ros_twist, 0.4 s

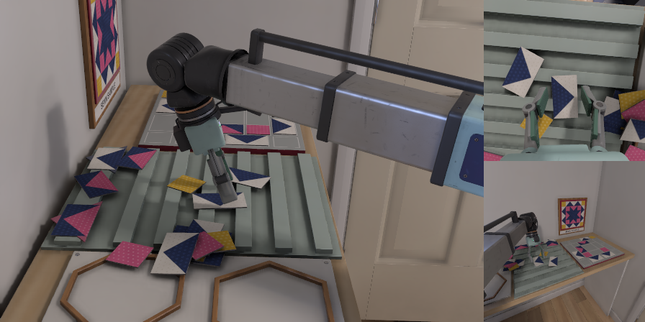R 703 82 46, -24 -25 -94, -73 68 0, 58. Base. Camera 141 730 510, 57 -70 -44, -76 -65 4

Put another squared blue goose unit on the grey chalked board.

twist: {linear: {x: 0.000, y: 0.000, z: -0.027}, angular: {x: -0.01, y: -0.02, z: 0.00}}
gripper: {position: 0.058}
cmd_vel: {linear: {x: 0.000, y: 0.000}, angular: {z: 0.000}}
